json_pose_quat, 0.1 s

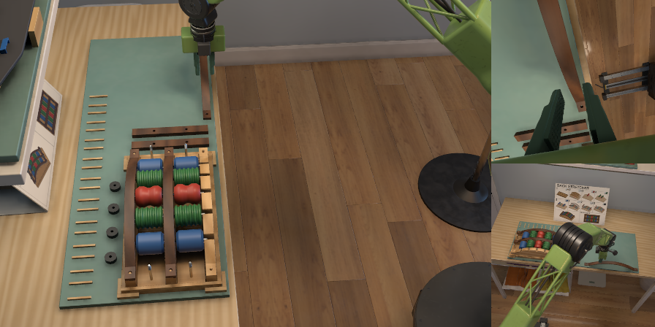R 921 -315 873, 0 0 -100, -98 -22 0, 28. Base. Camera 646 1051 2001, 8 -68 -73, -99 -13 1
{"arm": {"position": [0.921, -0.315, 0.873], "rotation": [0.001, 0.781, -0.625, 0.000], "gripper": 0.028}, "base": [0.000, 0.000, 0.000]}

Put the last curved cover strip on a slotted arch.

{"arm": {"position": [0.922, -0.315, 0.845], "rotation": [0.001, 0.781, -0.625, -0.001], "gripper": 0.033}}
